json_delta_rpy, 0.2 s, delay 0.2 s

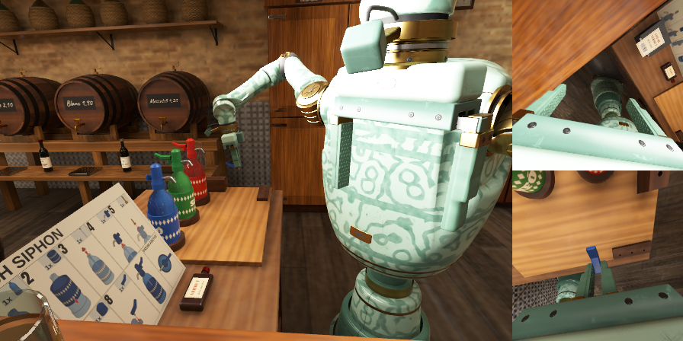R 159 -548 198, -14 10 -98, -64 -77 1, 13. L 428 222 409, 1 0 -100, 0 -100 0, 110. Base. Camera 686 374 531, -52 -79 -33, -83 56 -4

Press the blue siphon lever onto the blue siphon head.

{"right": {"position": {"x": 46.3, "y": 12.1, "z": 22.1}, "grip": 0.00}}
